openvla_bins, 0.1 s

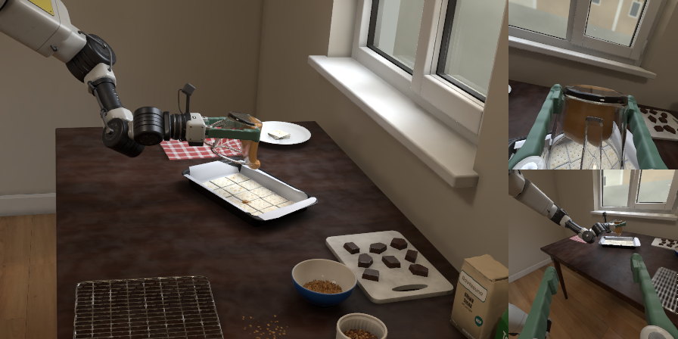R -588 -42 1256, 55 -14 83, 83 17 -53, 124. L -11 -103 1757, 98 0 22, 21 34 -92, 105. Camera 794, 6 -91 -40

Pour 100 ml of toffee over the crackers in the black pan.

128 128 128 128 128 128 255 128 128 128 115 129 126 197
